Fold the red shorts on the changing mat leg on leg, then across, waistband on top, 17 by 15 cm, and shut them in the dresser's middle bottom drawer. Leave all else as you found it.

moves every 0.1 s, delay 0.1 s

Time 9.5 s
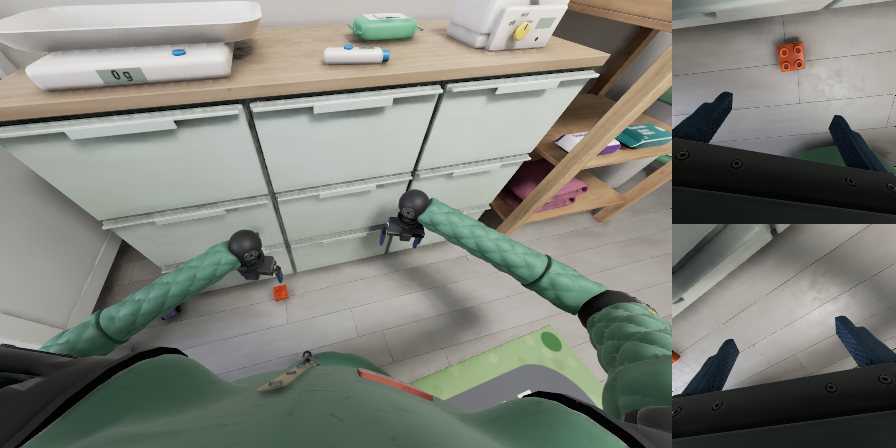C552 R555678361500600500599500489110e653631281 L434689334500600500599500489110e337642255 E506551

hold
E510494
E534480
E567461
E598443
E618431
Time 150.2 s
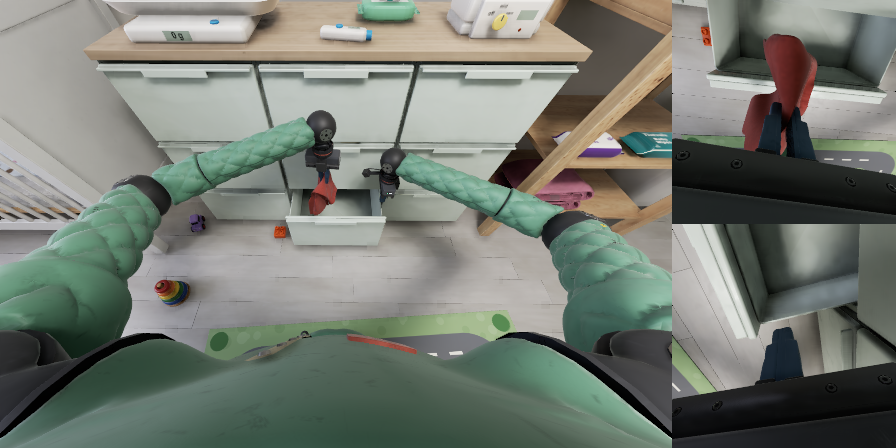C557 R546686399500600504502496600000e640619314 L486652395500600500598500483008e374611340 E500556

L500500500500517500500
L500500501500517500500
L499500501500517500500
L499500501500517500500e500492504
L500500501500517500500
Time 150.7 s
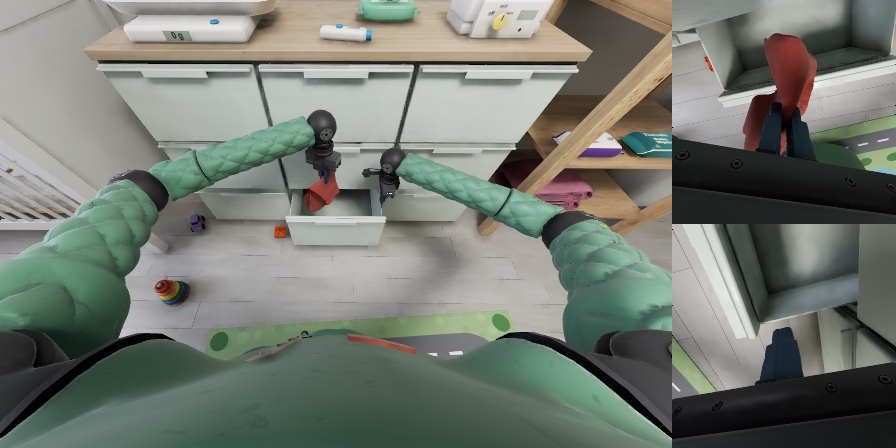C557 R546686399500600504502496600000e640619314 L486652395500600499588500452008e374608341 E500556

L500500501500516499500
L500500501500517499500
L499500502501516500500
L499500502501516500500
L499500501500515500500
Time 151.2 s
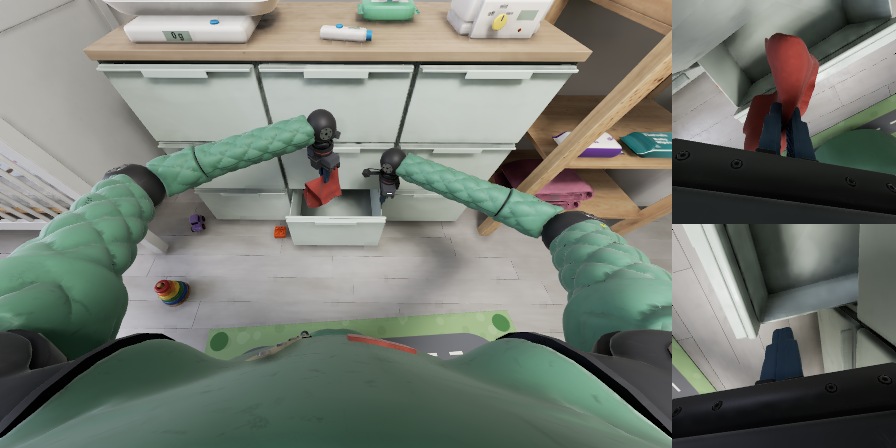C557 R546686399500600504502496600000e640619314 L486652397500600500569500427008e373604342 E500556

L500500501499514500500
L500500501499514500500
L500500501500514499500
L500500501500513499500
L499500501500513500500
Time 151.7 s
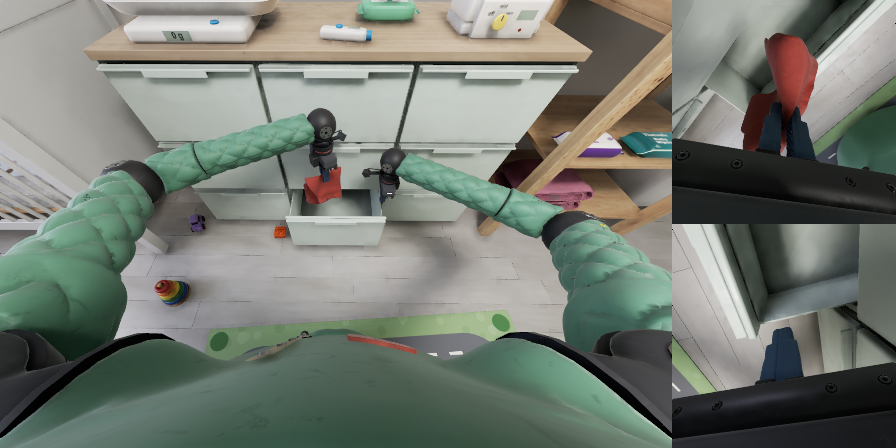C557 R546686399500600504502496600000e640619314 L487652397501600499546499411008e373602343 E500556

L499500502499513500500
L500501502499512500500e502494504
L500501502500512500500
L500500501500512499500
L499500501499511499500
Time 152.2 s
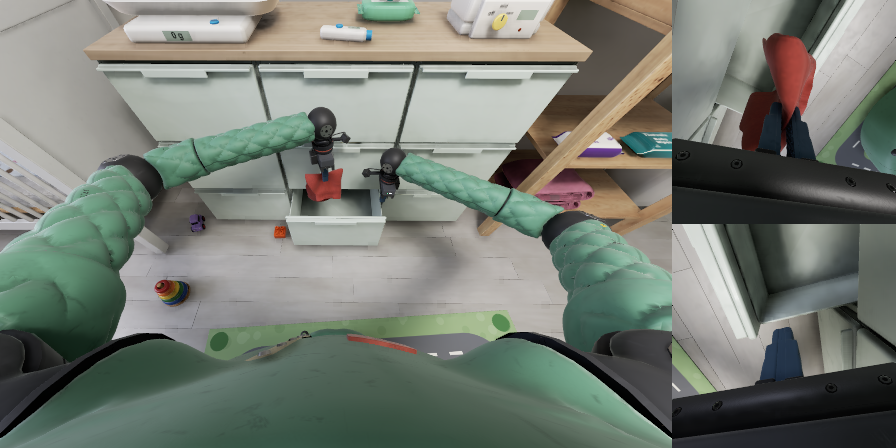C557 R546686399500600504502496600000e640619314 L487653399500600498524498403008e373599345 E500556

L499500502500511500500
L500500502500511500500
L500501502500510500500
L500501502500510500500
L500500501500509500500
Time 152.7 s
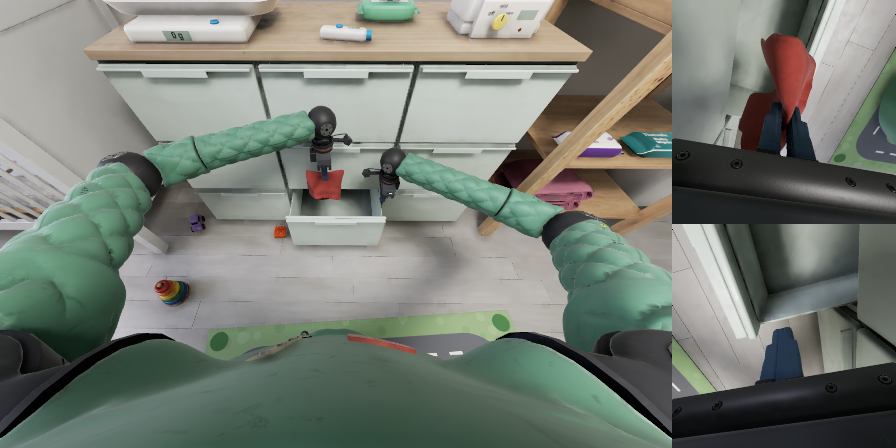C557 R546686399500600504502496600000e640619314 L487653400500600497504497400008e374598345 E500556

hold
hold
L499501500500501499500
hold
R500500499 L499500499500500500500
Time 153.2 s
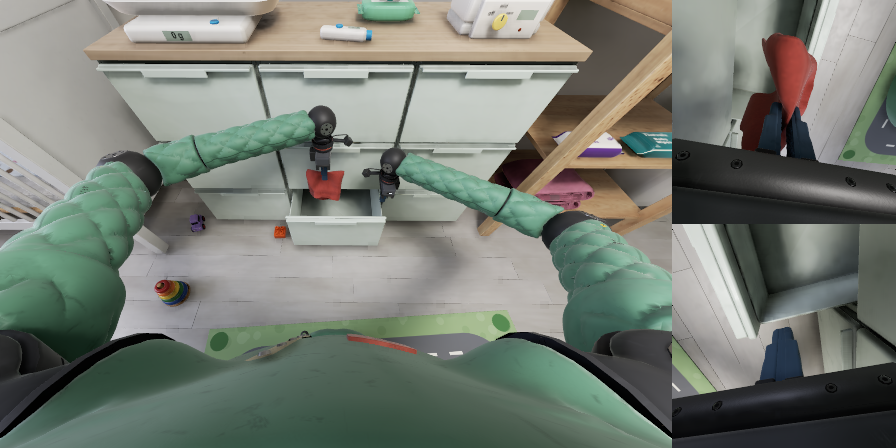C557 R546686399500600504502496600000e640619314 L487653400500600497498497400008e374597346 E500556

R500500498 L500500498 B501500500
R500500497 L500500497 B503500500
R500500496 L500500495 B504500500
R500501495 L500500494 B505500500
R499500493 L500500493 B506500500
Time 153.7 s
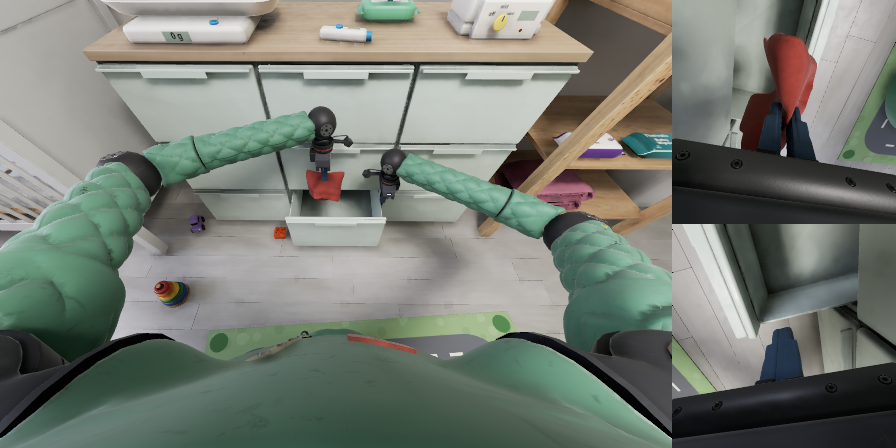C557 R546686397500600504502496600000e641618313 L487653399500600496498496400008e373598345 E500556

R499500492 L499500492 B507500500
R500500490 L499500491 B509500500
R500501489 L499500490 B510500500
R500501489 L500501489 B511500500
R499500488 L499500487 B512500500
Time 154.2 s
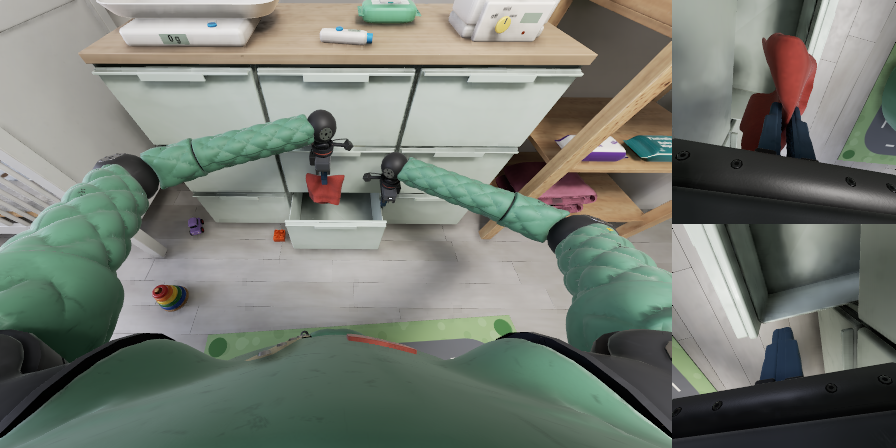C557 R546686392500600504502496600000e643619311 L486653394500600496498496400008e372598344 E500556

R500499487 L499500487 B512500500
R500500486 L500500486 B513500500
R500500485 L500500485 B515500500
R499501485 L500500484e497498499 B515500500
R499501484 L500501484499500500500e496500498 B515500500
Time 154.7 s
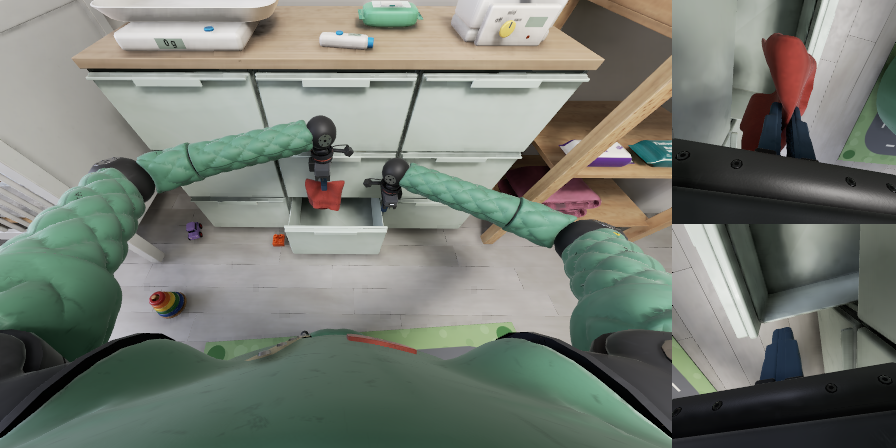C557 R545685385500600504502496600000e645619307 L486653387500600497498497400008e369599342 E500556

R500500483 L499500483e497502497 B516500500
R500500483 L499500483 B517500500
R500501483 L499501483 B517500500
R500500482 L500501482 B517500500
R500500483 L500500483 B516500500
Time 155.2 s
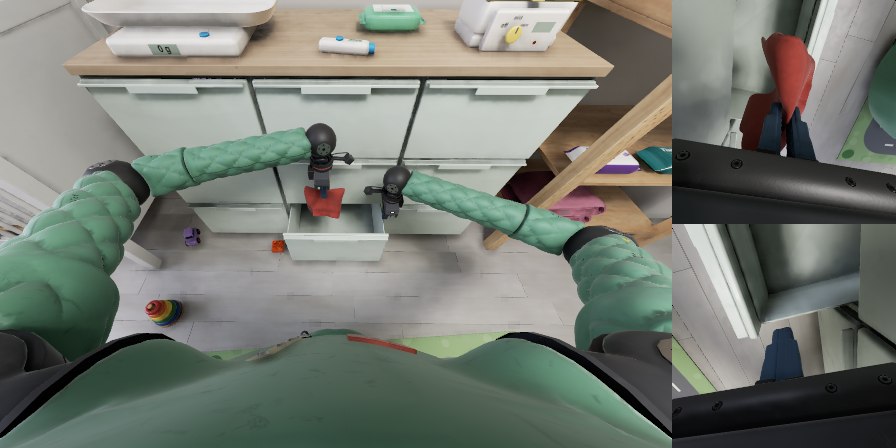C557 R545686376500600504502496600000e649619303 L486653378500600496498496400008e367600340 E500556

R500500482 L500499482 B517500500
R500501483 L500500483 B517500499
R500501483 L500501483 B517500499
R499501483 L499501483 B516500500
R499500484 L499500484 B515500500
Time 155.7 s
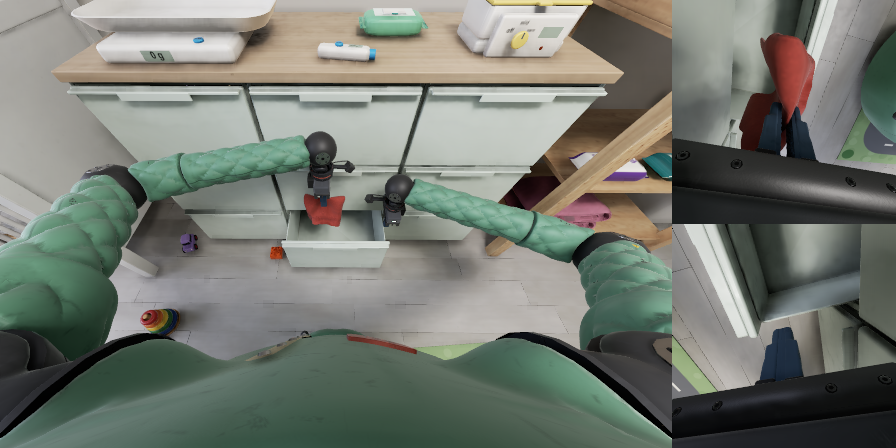C557 R545686367500600504502496600000e652619299 L486653369500600496498496400008e365602338 E500556

R500500485 L500500485 B515500500
R500500485 L500500485 B515500500
R500501486 L499501486 B514500500
R500500487 L499501486 B513500500
R499500488 L500500488 B512500500
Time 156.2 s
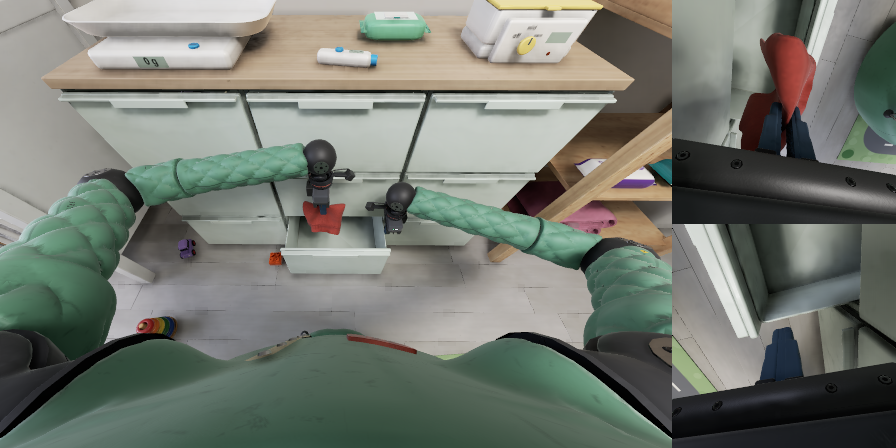C557 R545686359500600504502496600000e654619295 L486653361500600496498496400008e363603336 E500556

R499501489 L500500489 B510500500
R500500489 L501499489 B509500501
R501498490 L501498489 B508500501
R502499492 L502498491 B506500500
R502499493 L502498492 B505500499
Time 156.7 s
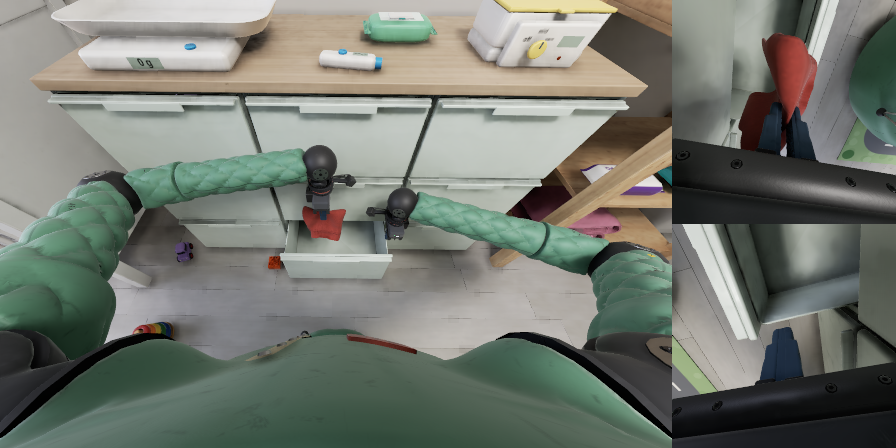C557 R547685352501600504502496600000e658619291 L487653353501600496498496400008e365603334 E500556

R501499493 L502497493 B504500499
R501500495 L501498494 B503500498
R500500496 L501499496 B502500498
hold
L500500499
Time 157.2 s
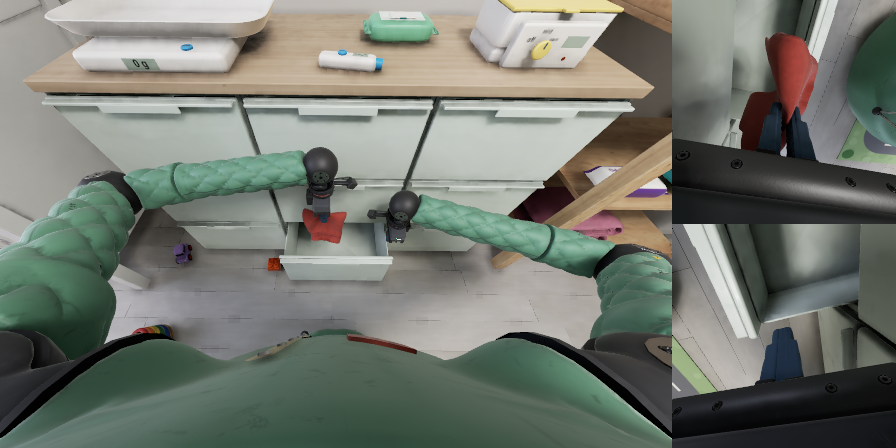C558 R547685349500600504502496600000e659618288 L488652350500600496498496400008e365603333 E500556

hold
hold
hold
hold
hold
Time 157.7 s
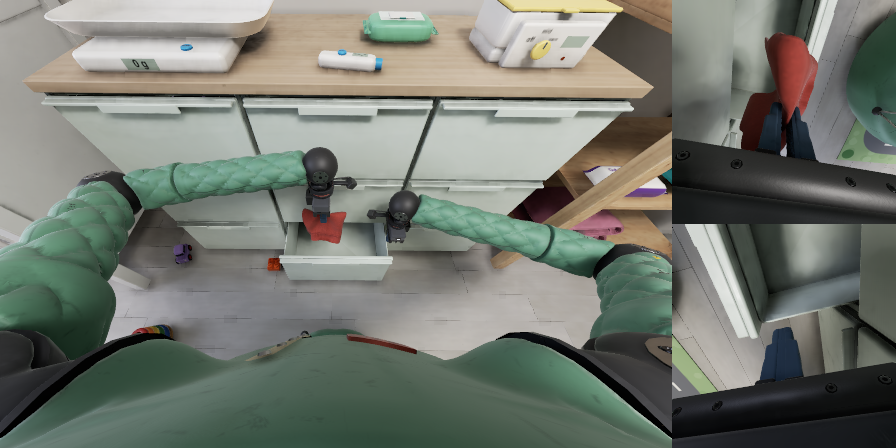C558 R547685349500600504502496600000e659618289 L487652350500600496498496400008e364603333 E500556

hold
hold
hold
hold
hold
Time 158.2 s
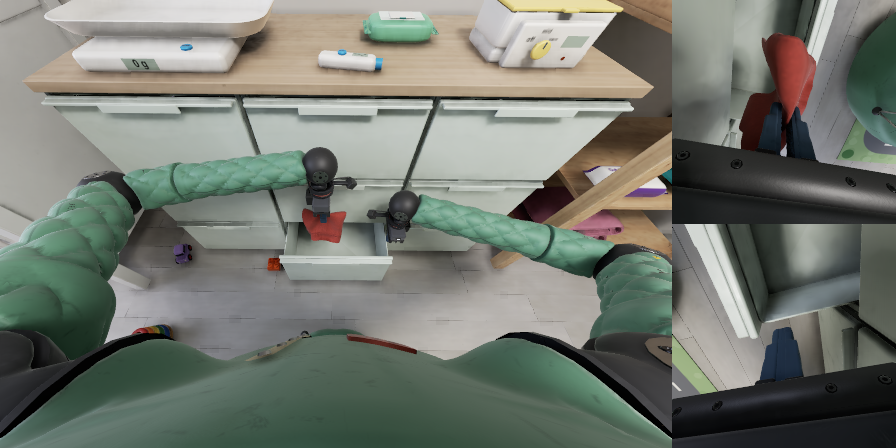C558 R547685349500600504502496600000e659618289 L487652350500600496498496400008e364603333 E500556

hold
hold
hold
hold
hold
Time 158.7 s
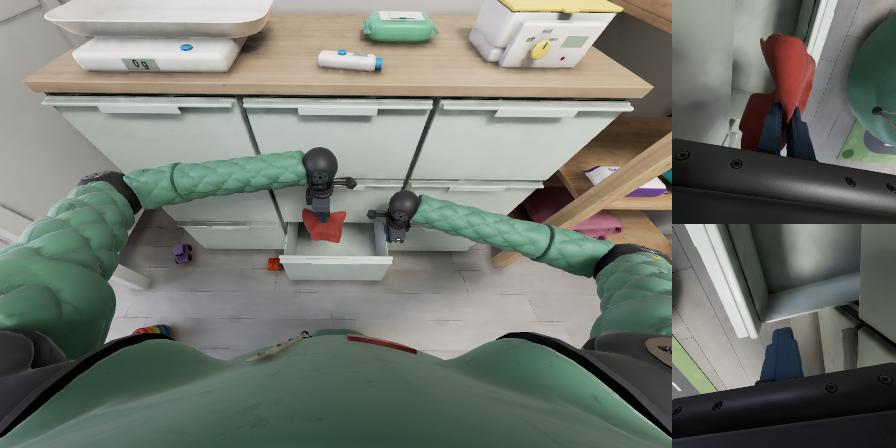C558 R547685349500600504502496600000e659618289 L487652350500600496498496400008e364603333 E500556

hold
hold
hold
hold
hold
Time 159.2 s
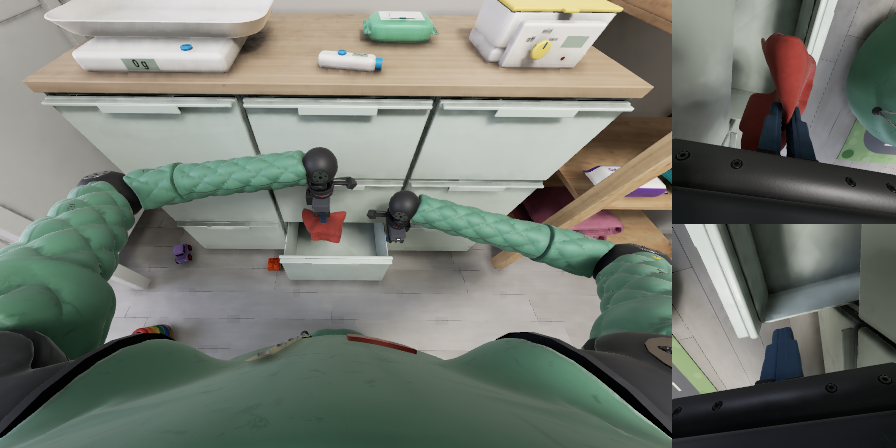C558 R547685349500600504502496600000e659618289 L487652350500600496498496400008e364603333 E500556

hold
hold
hold
hold
hold
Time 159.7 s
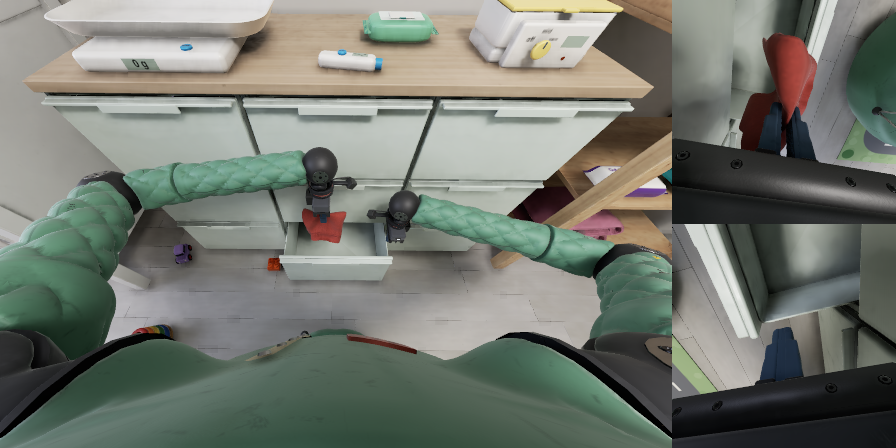C558 R547685349500600504502496600000e659618289 L487652350500600496498496400008e364603333 E500556

hold
hold
hold
hold
hold
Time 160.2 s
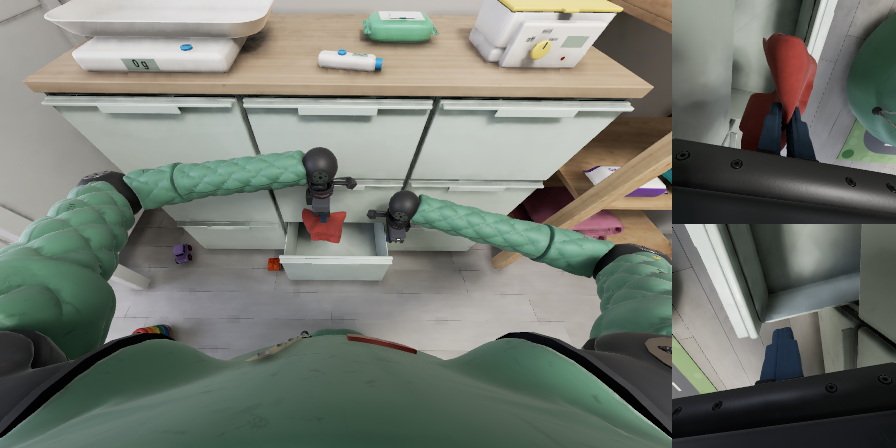C558 R547685349500600504502496600000e659618289 L487652350500600496498496400008e364603333 E500556

hold
hold
hold
hold
hold
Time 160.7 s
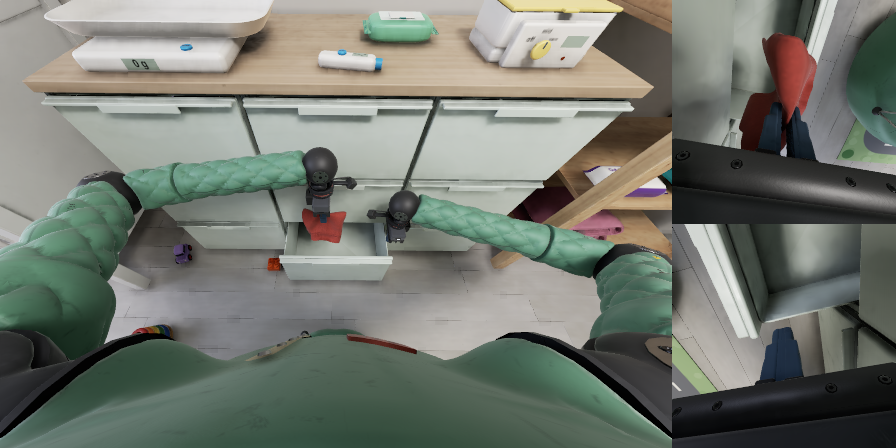C558 R547685349500600504502496600000e659618289 L487652350500600496498496400008e364603333 E500556

hold
hold
hold
hold
hold
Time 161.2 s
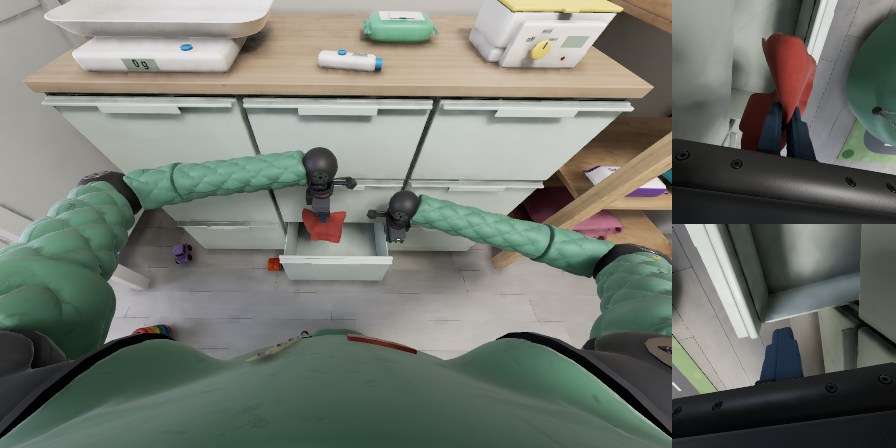C558 R547685349500600504502496600000e659618289 L487652350500600496498496400008e364603333 E500556

hold
L500504501502500500500
L500508502503500500500
L501510503503500500500
L501511503504500500500
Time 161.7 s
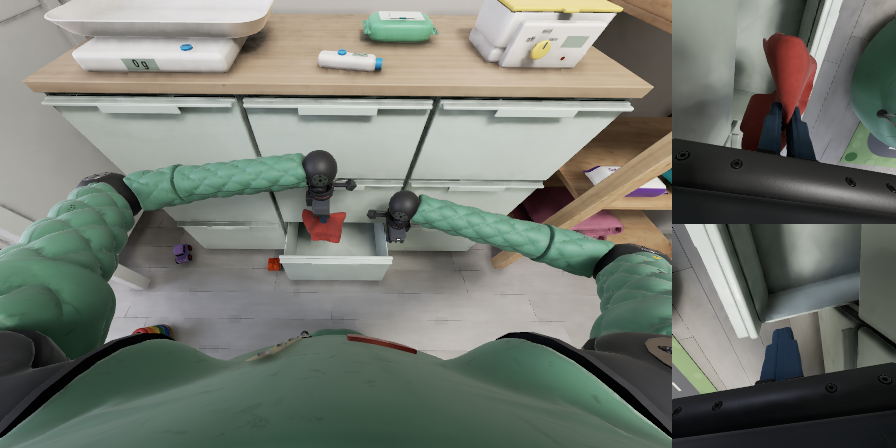C558 R547685349500600504502496600000e659618289 L487654351501600498498498400008e364604333 E500556

L501513503504500501500
L500513503504500501500
L501513504504500500500
L501514504504500500500
L501515503
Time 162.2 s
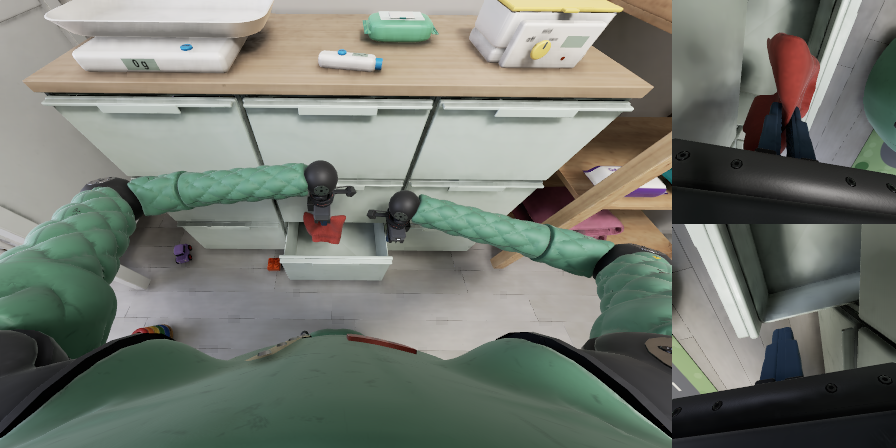C558 R547685349500600504502496600000e659618289 L488661353500600506499506400008e364606331 E500556

L500515503
L500517503501500500500
L501517504
L501517503
L500518503501500500500
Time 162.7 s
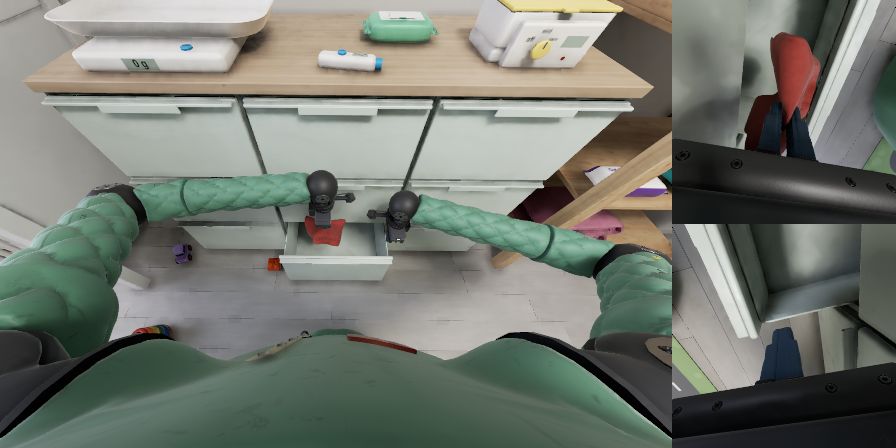C558 R547685349500600504502496600000e659618289 L488669355500600507499507400008e365610330 E500556

L500519502
L501518501501501500500
L501519500
L500519500500500500500
L500519499499500500500
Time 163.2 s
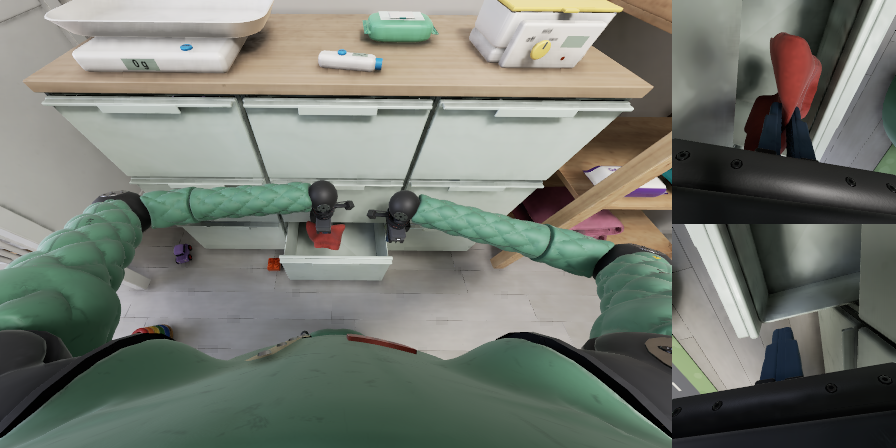C558 R546685349500600504502496600000e659618289 L488681356500600508498508400008e365614328 E500556

L500519499498500500500e503506498
L501519499
L501519499499500500500
L500519499498500500500
L500519499
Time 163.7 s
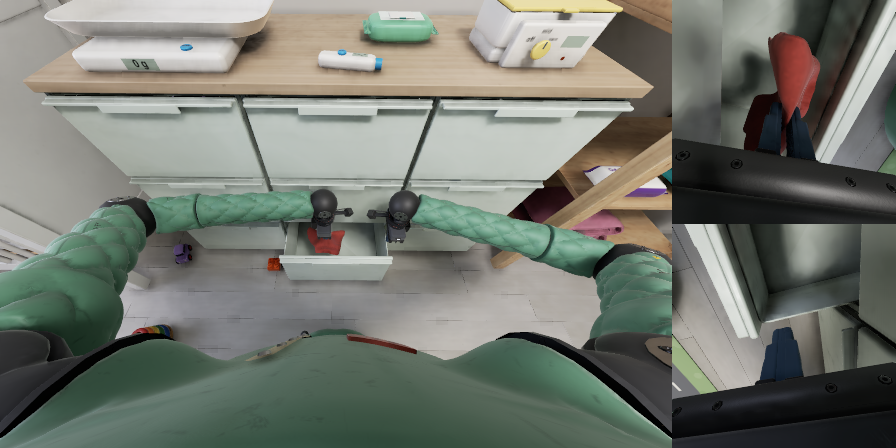C558 R546685349500600504502496600000e659618289 L488691356500600505498505400008e366618326 E500556

L500519499499500500500
L500518499499500500500
L501518499499500500500
L501519499499500500500
L500518498499501500500
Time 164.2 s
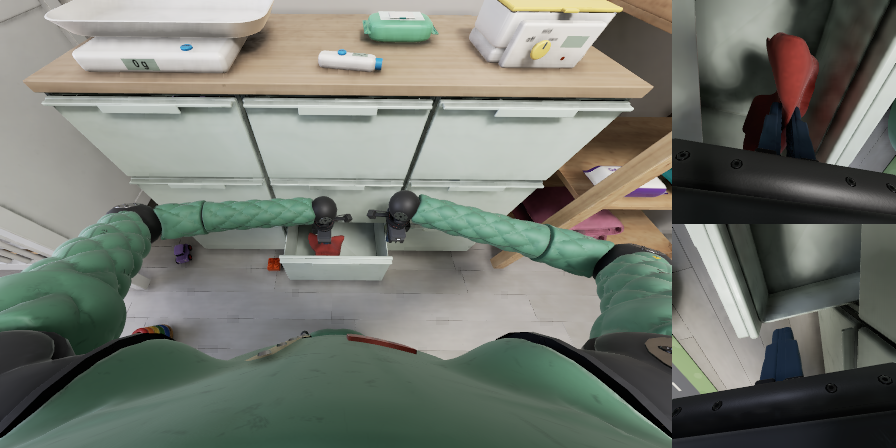C558 R546685349500600504502496600000e659618289 L488700356501600503499503400008e368622324 E500556

L500517499499501501500
L500517500499500501500
L501515500499500500500
L500515500499500500500
L500515500499500500500
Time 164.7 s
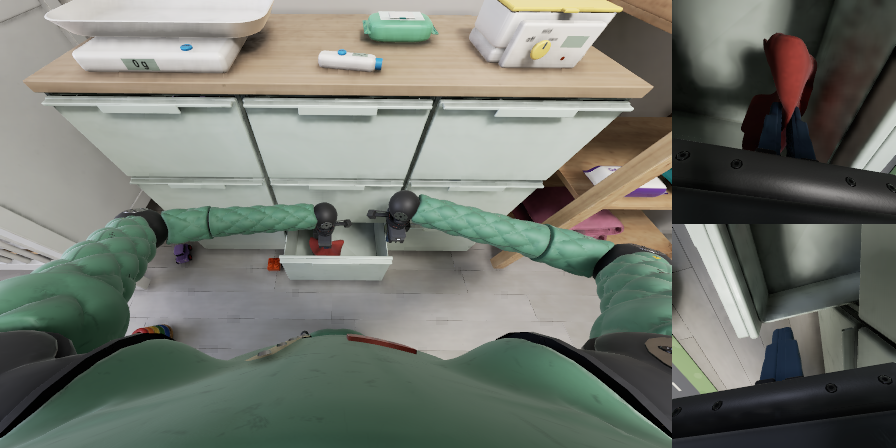C558 R546685349500600504502496600000e659618289 L488710356500600500498500400008e370625323 E500556

L500515501
L500514501499500500500
L500513501e506504501
L501512501
L501511501
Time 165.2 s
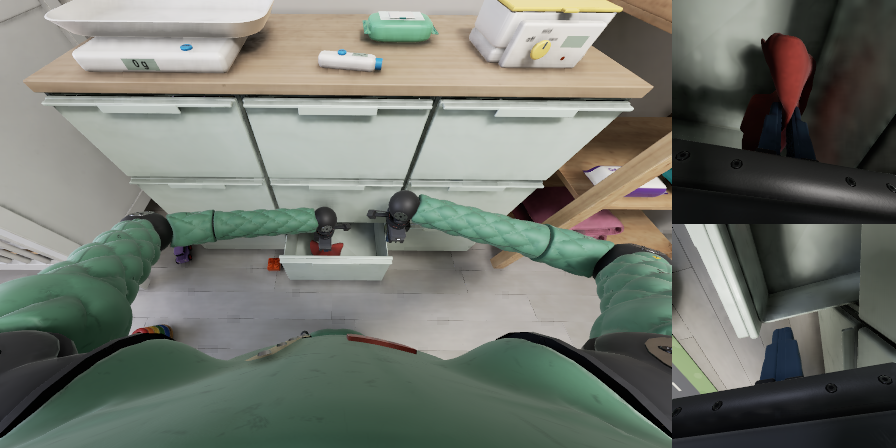C558 R546685349500600504502496600000e659618289 L487718357500600498498498400008e372628322 E500556

L500511500499500500500
L500506500
hold
hold
hold
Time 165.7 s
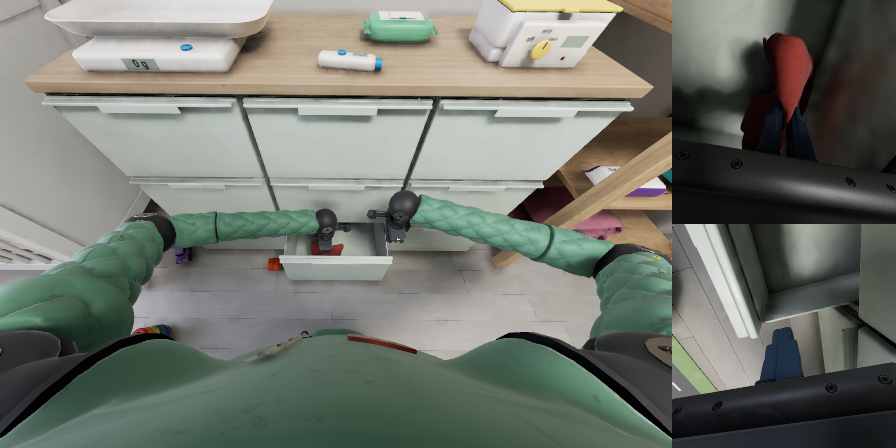C558 R546685349500600504502496600000e659618289 L488722357500600497498497400008e373629322 E500556

hold
hold
hold
hold
hold
hold
